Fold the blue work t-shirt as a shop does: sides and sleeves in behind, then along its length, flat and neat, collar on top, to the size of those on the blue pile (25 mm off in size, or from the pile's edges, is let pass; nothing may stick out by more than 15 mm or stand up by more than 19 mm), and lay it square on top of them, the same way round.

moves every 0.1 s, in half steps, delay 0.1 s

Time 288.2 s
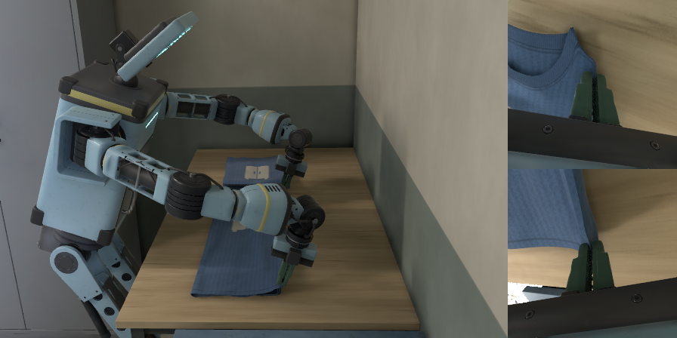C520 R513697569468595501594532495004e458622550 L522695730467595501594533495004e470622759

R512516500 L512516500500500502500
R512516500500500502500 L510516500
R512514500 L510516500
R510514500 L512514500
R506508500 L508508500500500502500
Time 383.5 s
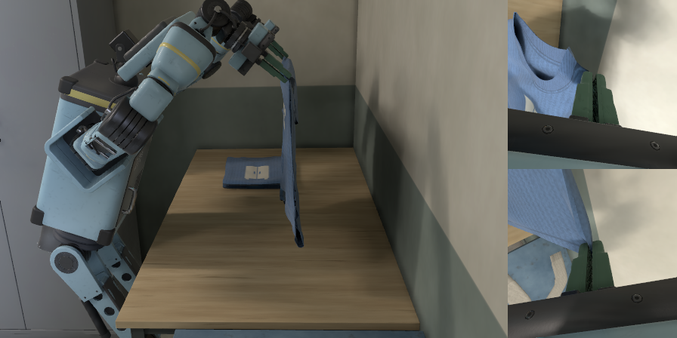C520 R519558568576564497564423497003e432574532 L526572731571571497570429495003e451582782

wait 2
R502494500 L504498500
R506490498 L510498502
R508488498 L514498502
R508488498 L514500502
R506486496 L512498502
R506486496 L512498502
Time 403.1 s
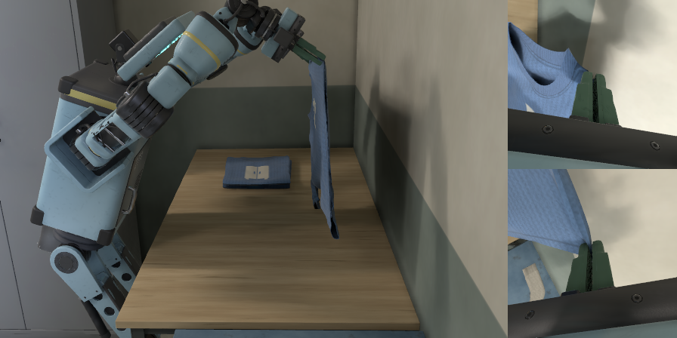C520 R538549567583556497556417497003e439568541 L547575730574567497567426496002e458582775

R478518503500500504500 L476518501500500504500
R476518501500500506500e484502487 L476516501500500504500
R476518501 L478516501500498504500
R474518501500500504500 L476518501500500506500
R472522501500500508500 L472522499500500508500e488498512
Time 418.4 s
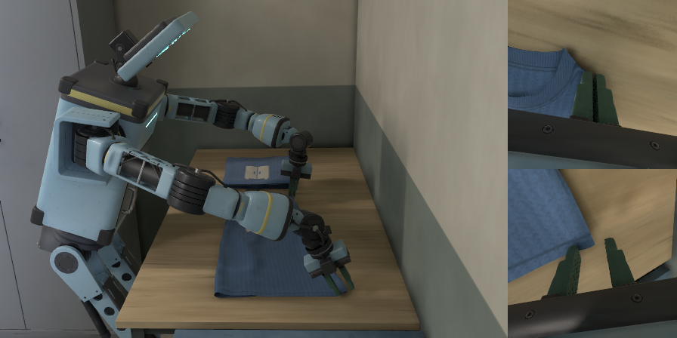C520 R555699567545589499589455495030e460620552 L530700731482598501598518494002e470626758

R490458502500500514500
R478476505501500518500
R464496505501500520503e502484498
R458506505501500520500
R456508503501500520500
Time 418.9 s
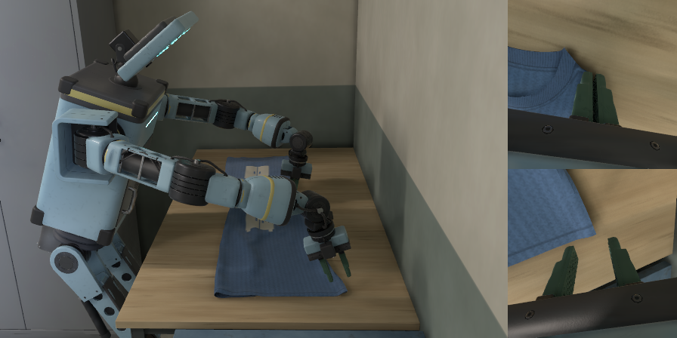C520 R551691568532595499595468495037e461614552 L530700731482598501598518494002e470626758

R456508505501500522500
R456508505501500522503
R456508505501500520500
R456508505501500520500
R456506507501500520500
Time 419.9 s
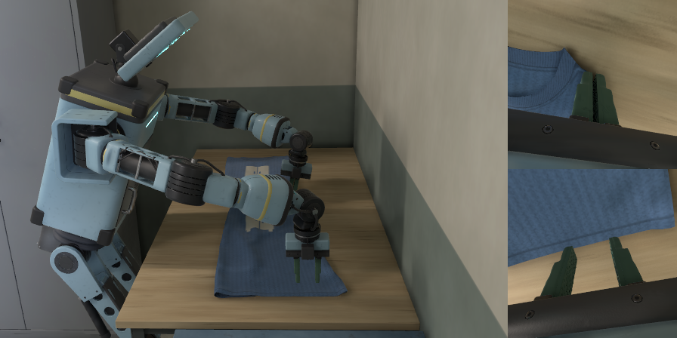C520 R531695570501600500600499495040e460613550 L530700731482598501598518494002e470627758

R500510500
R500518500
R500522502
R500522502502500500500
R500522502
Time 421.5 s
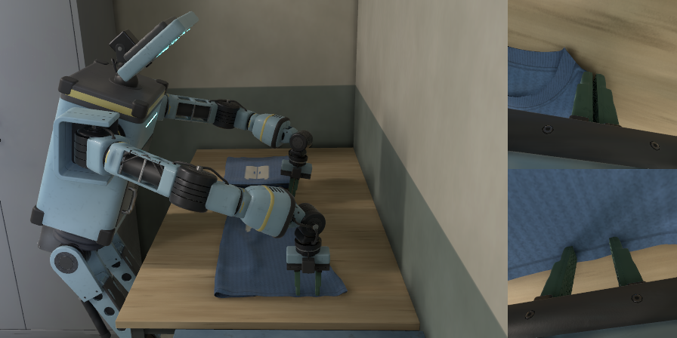C520 R531705570500600500600500495040e461619554 L530700731482598501598518494002e470626758

R500508500
R500508500500500500497 L500502500500500502500
hold
R498508500500500500497
R498508500500500500490
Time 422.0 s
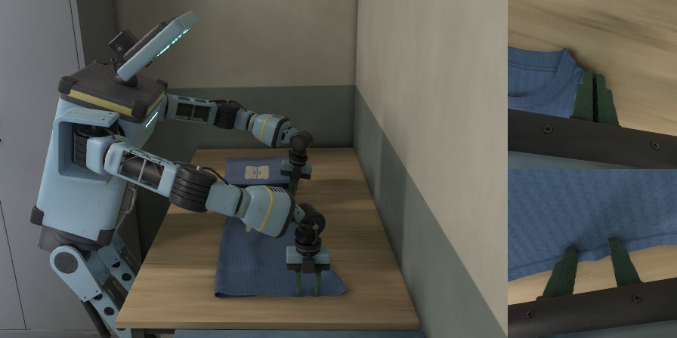C520 R531705571500600500600500495035e461620554 L530700731482598501598518494002e470627757

R498508500500500502497
hold
hold
R498506500
R498506500500500500495
hold
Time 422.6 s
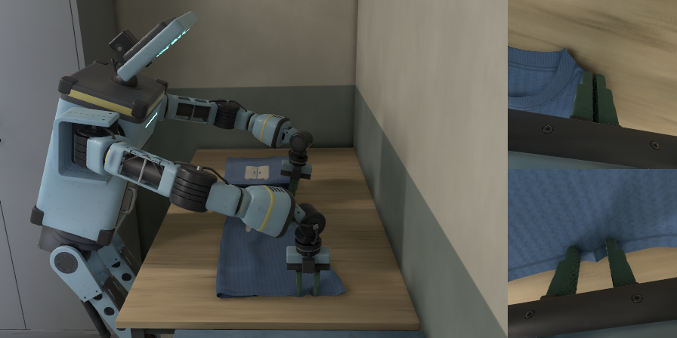C520 R531705571500600500600500495032e461620554 L530700731482598501598518494002e470627757

R498508500
hold
R498508500500500500495
hold
R500508500500500500494
hold
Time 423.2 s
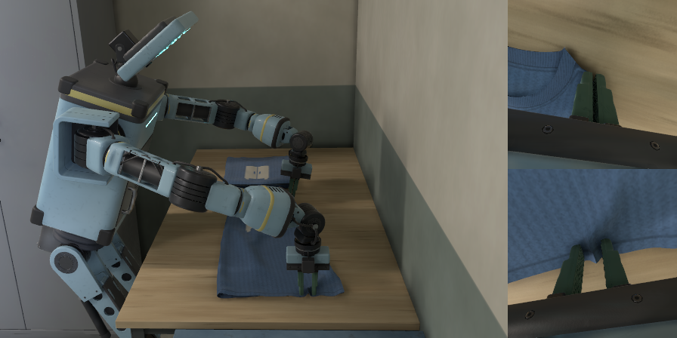C520 R531705571500600500600500495022e461620554 L530700731482598501598518494002e470627757

R498506500500500502495
hold
R500508500500500500495
hold
R498508500500500500497
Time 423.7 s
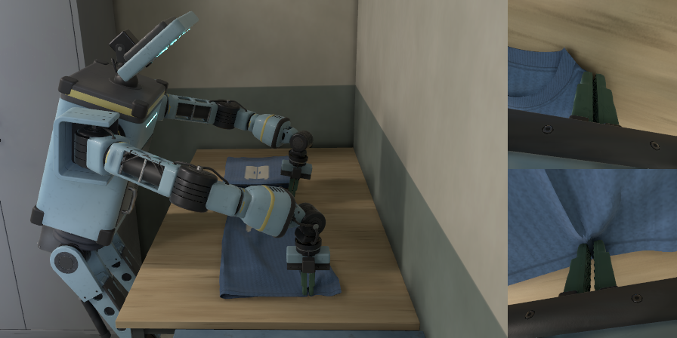C520 R531705571500600500600500494005e461620554 L530700731482598501598518494002e470627757

hold
hold
hold
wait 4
R490496498502498502500 L496492500500500498500
R480486499502498504500 L492484500
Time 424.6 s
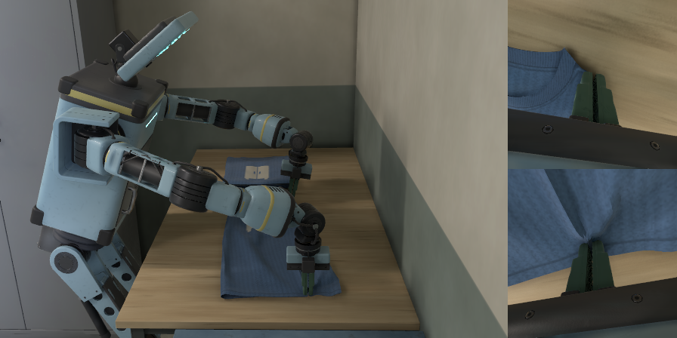C520 R531705571500600500600500495003e461620554 L530700731482598501598518494002e470627757

R478478497500500504500 L490480500500500498500
R480474499500500504500 L488482500500500498500
R480476499500500504500 L488482500
R478476499500500504500 L488480500500500498500
R472470499500500504500 L478474501
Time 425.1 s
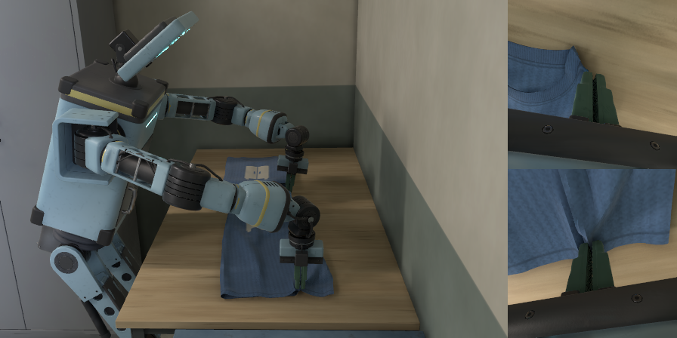C520 R525699570497600501600503495003e458616548 L527695731484599501599516495002e468624763

R464464499500500504500 L468466501
R460460501500500504500 L464460501e481474537
R460462501500500504500 L466458501
R462462501500500504500e477472475 L464460501
R462462499500500504500 L464462501
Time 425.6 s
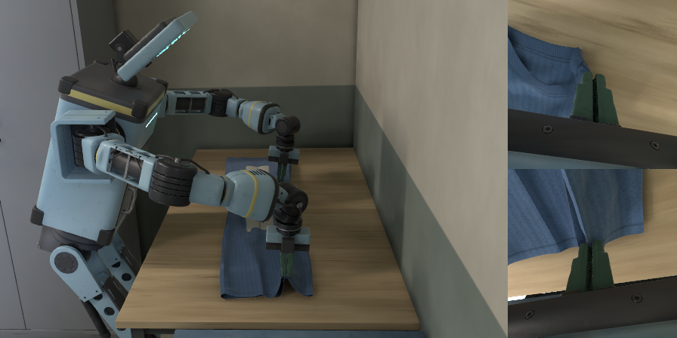C520 R516689570494600500600506495003e452610540 L518685731485599501599515494002e463619772

R462460499502500504500 L464460501
R460462501 L464460501500500500500
R462462501500500504500 L466460501
R462462501 L466460501
R462462501500498504500 L464460501
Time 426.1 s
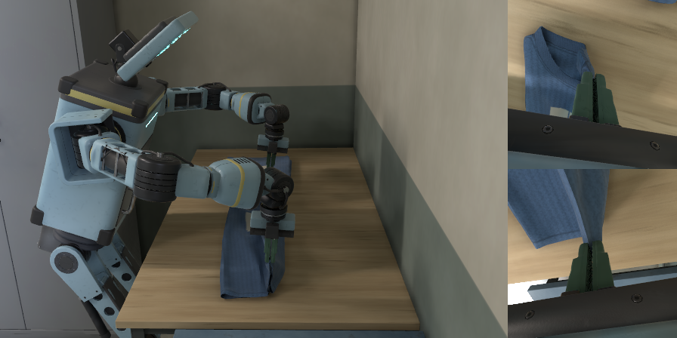C520 R505678570492600501600508495003e444604534 L508674731485599501599515494002e457614780

R460462501 L464460501
R462462499500500504500 L464462501500500500500
R462462499e475482485 L464460501
R462460501500500504500 L464460503
R462460501 L466460501
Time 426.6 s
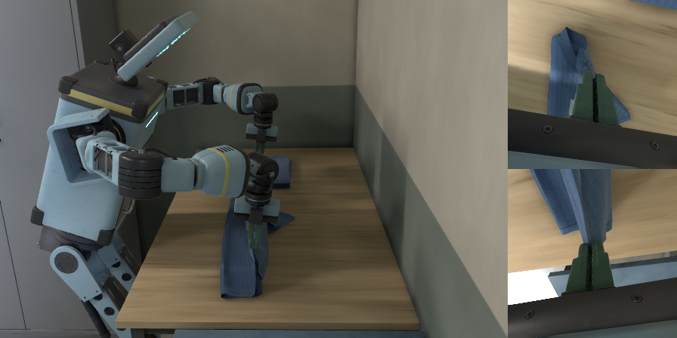C520 R495667570490599501599510495003e437600528 L498663732486599501599514494002e452610786

R462462501500500504500 L466460501
R462462501500500504500 L464460501500500500500e481478517
R462462501500500504500 L464462501
R462460499500500504500 L464460501
R462462499 L464460501
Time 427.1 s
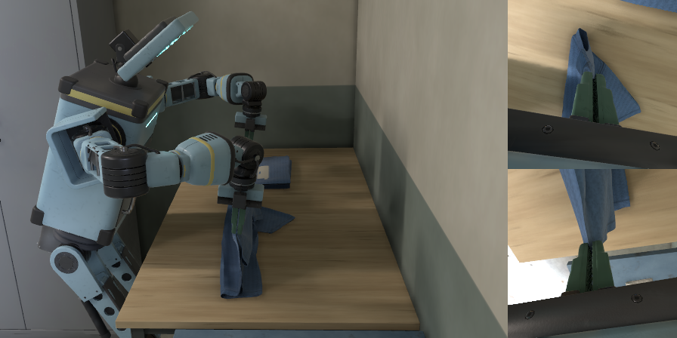C520 R485656570487599501599513495003e430597524 L489653732486599501599514495002e447606790

R462462501500498504500 L466462501
R464466501 L470466501
R470470501500500504500 L472470501500500504500
R472472501500500506500 L474472503
R472474501 L476472501500500504500
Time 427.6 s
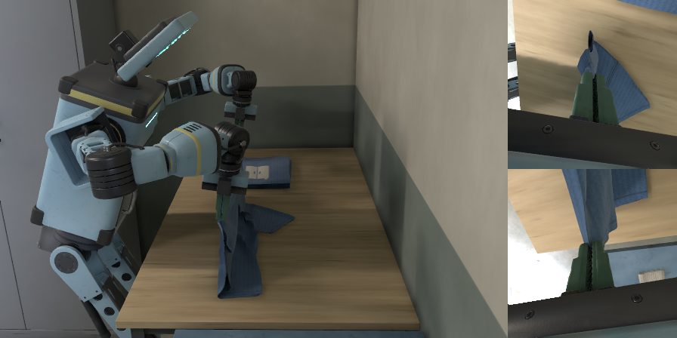C520 R475647571484599501599516495003e423596522 L480643733485599501599515495002e443603793

R470474501500500504500 L476472501500500504500
R470472501500500504500e486490494 L476472501500500504500
R472472501500500506500e488488496 L474472501500500506500
R472472501 L474474501
R472472501500500504500 L474474501500500504500
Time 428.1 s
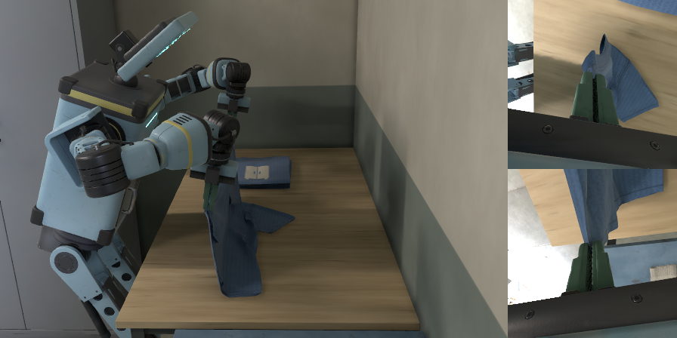C520 R467640571480598501598520495003e419594520 L473636733481598501598519495002e441600794

R470476501500500504500 L474474501500500504500
R472484501500500506500 L476482501500500506500
R474494501500500508500 L474494501500500508500
R474500501500500508500 L474500501500500508500
R474500503500500506500 L474500501500500506500
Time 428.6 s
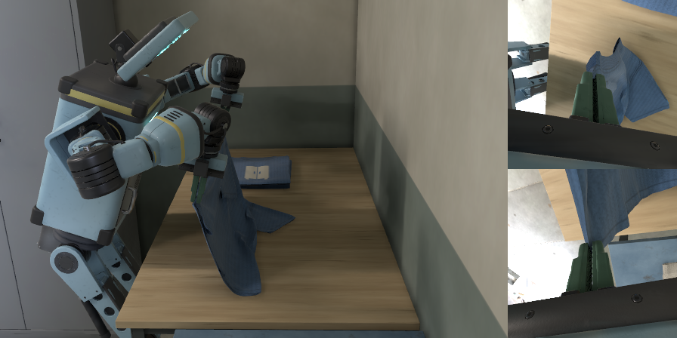C520 R460635571476597501597524495003e416594519 L466631733477597501597523495002e439599795

R474498501500500506500 L474500501500500506500
R472498501500498506500 L474498501500500506500
R474500501500498506500 L476498501500500506500
R474500501500500508500 L474500501500500508500e488492506
R474498501500500508500 L474500501500500508500e488492506
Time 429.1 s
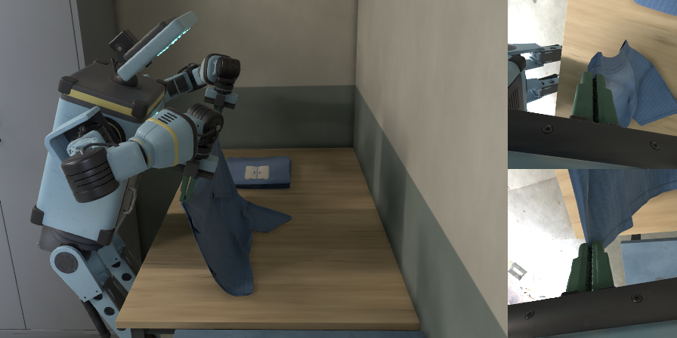C520 R453635571471596501596529495003e413596518 L459631733472596502596529495002e437599797

R474498501500500506500 L474498501500500506500e490500506
R474500501500500506500 L474500501500500506500
R476498501500500506500 L476498501500500506500
R484498501 L486498500500500504500
R494500500500500502500
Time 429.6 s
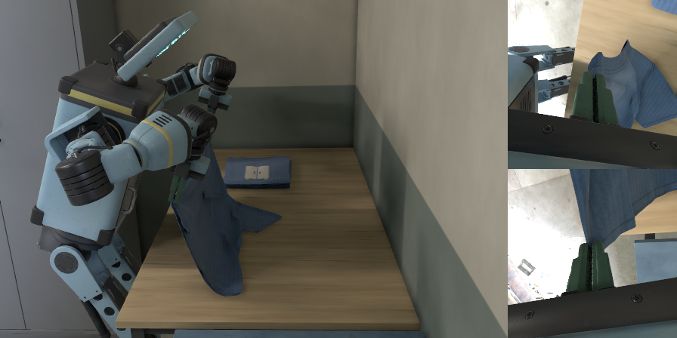C520 R446635572466594502594534495003e410597517 L453631734466594502594534495002e434599798

hold
hold
hold
hold
hold
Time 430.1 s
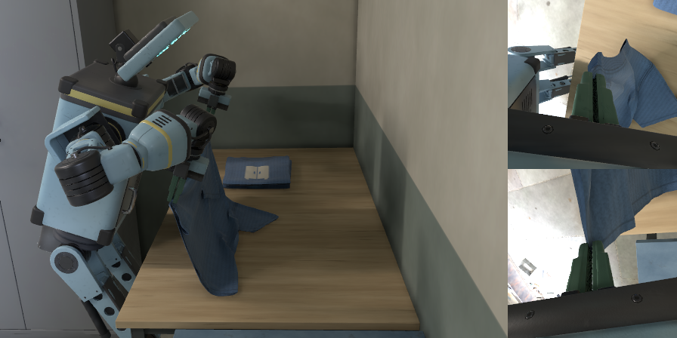C520 R446635572465594502594535495003e410597517 L453631734466594502594534495002e434599798

hold
hold
hold
hold
hold
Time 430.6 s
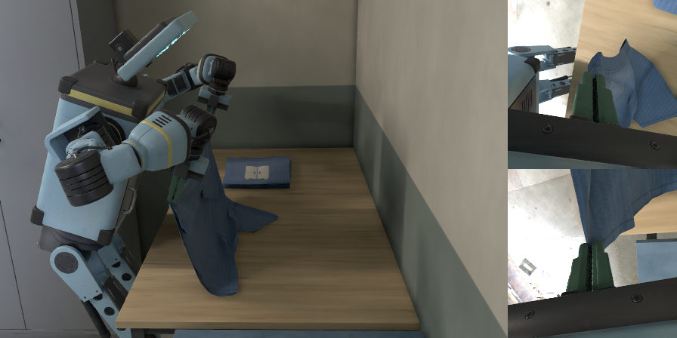C520 R446635572465594502594535495003e410597517 L453631734466594502594534495002e434599798

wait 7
R500498498 L500500502
R500498494 L500500504
R502498492 L500500504
R502498494 L500500504
R500498494 L500500504
R500498494 L500500504
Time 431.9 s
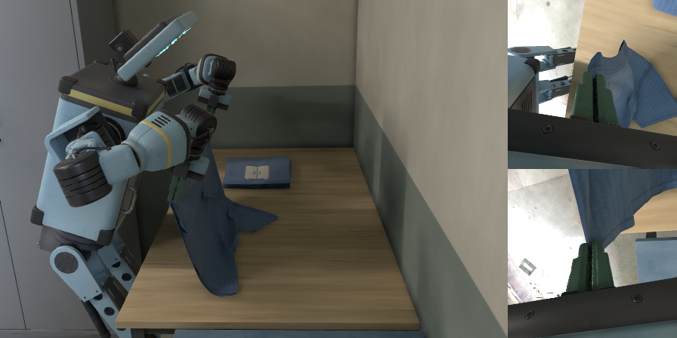C520 R446634570465594502594535495003e409597517 L453631734466594502594534495002e434599798

R500498494 L498498504
R502498494 L498498504
R502498496 L500500504
hold
R500500500498500500500 L500500500
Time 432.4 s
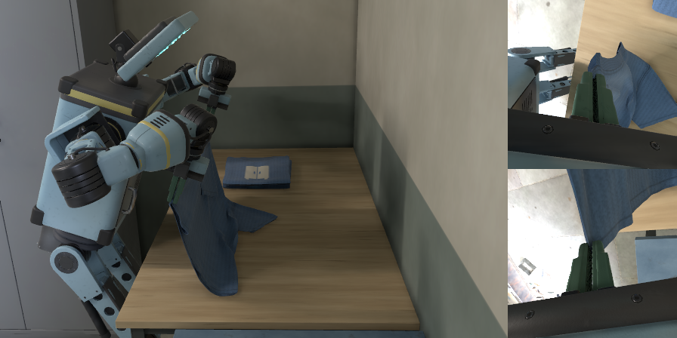C520 R446634569465594502594535495003e409598517 L453631735466594501594534495002e433599799

hold
hold
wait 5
R512500498500500496500 L506502500498500498500
R526504497500500494500 L512504500498500496500
R530504499500500494500 L514504500500500496500
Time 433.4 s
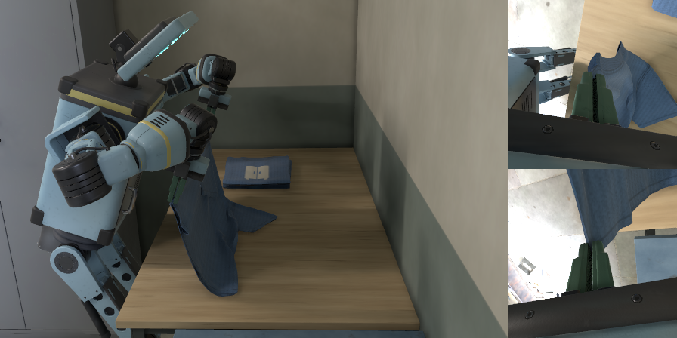C520 R447634569467594501594533495003e409597517 L453631735467594501594533495002e433599799

R530504499500500492500 L514504500500500496500
R530504499500500492500 L512504500500500496500
R530506499500500492500 L512504500500500496500
R532504499500500492500e512492504 L512504500500500494500
R532504497500500492500e512490504 L512504500
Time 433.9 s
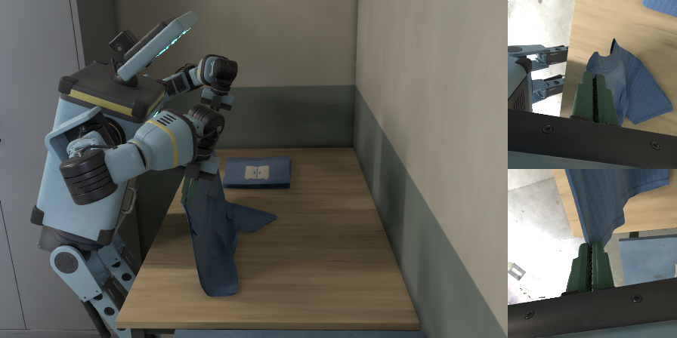C520 R455635569473596501596527495003e412597518 L456632735470595500595530495002e433599799

R530504499498500492500e512492504 L512504502500500496500
R528506499498500492500e510496504 L514506500500500496500
R528510499500500494500 L518510499500500496500
R524518497500500496500 L520518499500500496500
R522522497500500496500 L522522499500500496500
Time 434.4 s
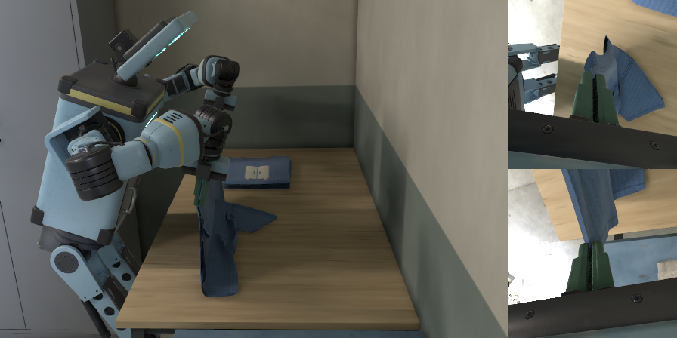C520 R463637569479598501598521495003e415595519 L460634735474597500596526494002e434600798

R522520499 L522520499502500496500
R522520499500500496500 L522520501
R522520499 L522520501500500498500
R520516497 L522518499
R520516497 L520516499500500498500
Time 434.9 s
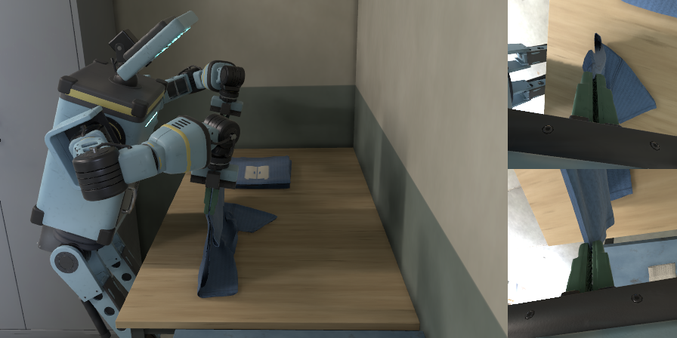C520 R469643568482598501598518495003e418596520 L466640735477597500597523495002e436602797

R520516497 L520516499
R518516499 L520516499
R518514499 L520516499
R520514499 L520516501
R520514499 L520516501
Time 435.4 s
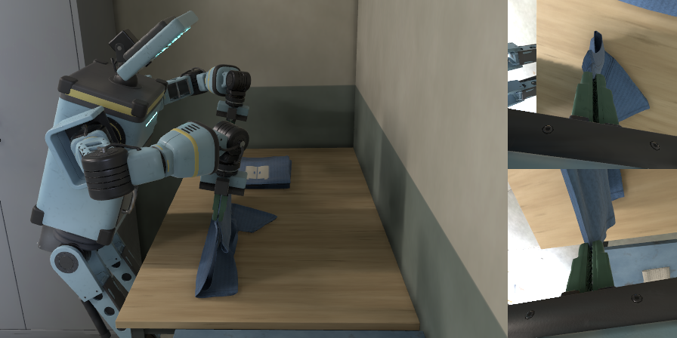C520 R475647568482598501598518495003e422596521 L472644734477597500597523495002e439603796

R520516497 L520516499
R522520497 L522520499
R524526497e516496507 L526526499
R526528499 L528528499e514504492
R528526499 L530528501500500502500
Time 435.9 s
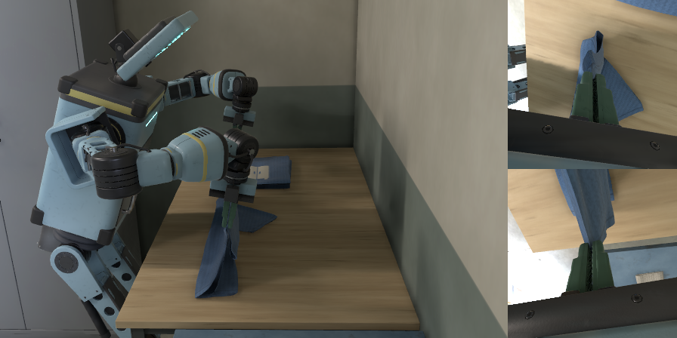C520 R480653568482598501598518495003e426596523 L478650734477597500597523494002e442606794

R528528499 L530528501
R528528497 L528530499
R528528497 L528530499
R528526499 L526528499
R526528499498500500500 L526528499500500502500
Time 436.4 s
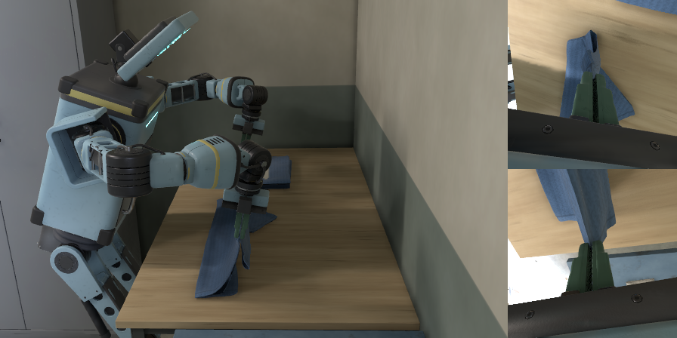C520 R488660568482598501598518495003e432598526 L486658734476597500597524494002e446608791

R528528497 L528528499
R528528497 L528530501
R528526499500500500500 L528528501502500500500
R526528499 L528528501
R528528497 L528528499
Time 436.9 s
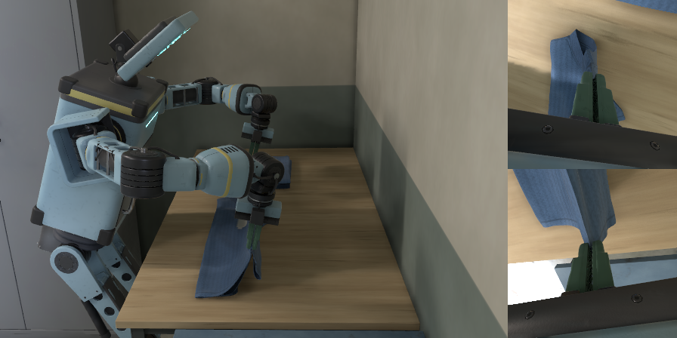C520 R495668567481598501598519495003e439600529 L493665734475597500597525495002e451611787

R528528497500500500500 L528530499500500500500
R528526497 L528528499500500502500
R524522499 L524524499
R522518499e519500515 L522520499
R520518497 L522518501
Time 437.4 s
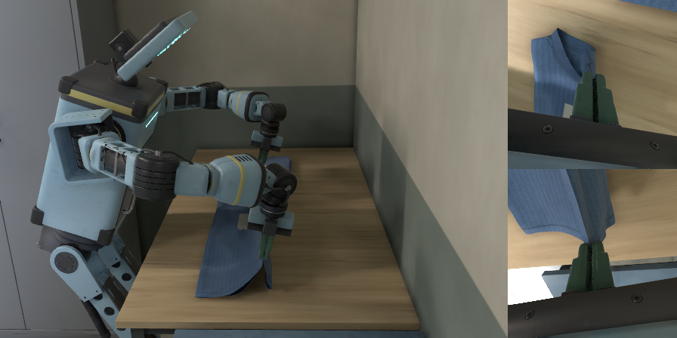C520 R503675567481598501598519495003e444603534 L501673733474596500596526495002e455614782

R520518497 L522518501500500502500
R520520499 L522518499
R522518499 L522518499e515500483
R524520497 L524522499500500502500
R524522497 L526524499
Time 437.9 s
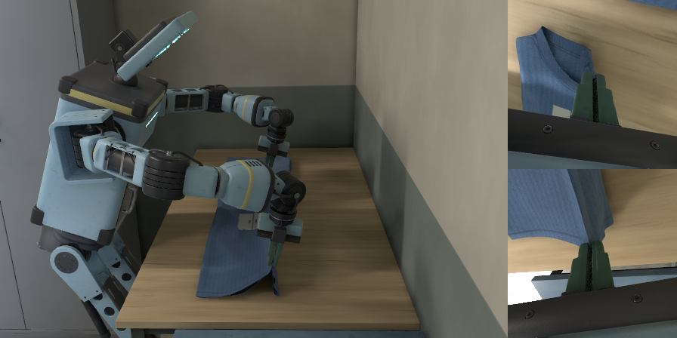C520 R508680567481598501598519495003e449605538 L507678733472596500596527495002e459616778

R526524497 L524526501502500502500
R524526497 L524526501502500502500
R524526499 L526528499
R524526497 L526528499500500502500
R524524497 L526526499
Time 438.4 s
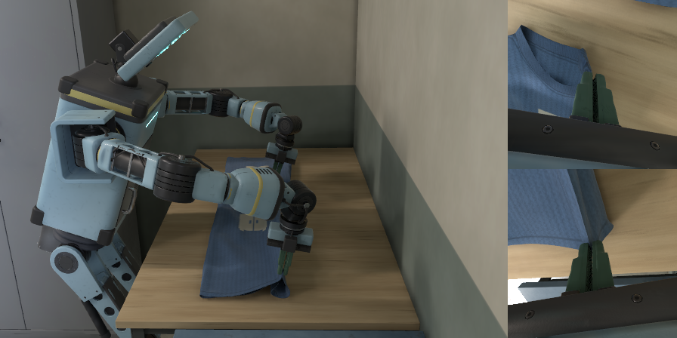C520 R514687567481598501598519495003e454609543 L514685733470596500595530495002e464619771

R524524497 L526526499500500502500
R524526499 L524526501
R526526499 L524526501500500502500
R526524497 L526526499502500502500
R524524497 L526526499502502502500
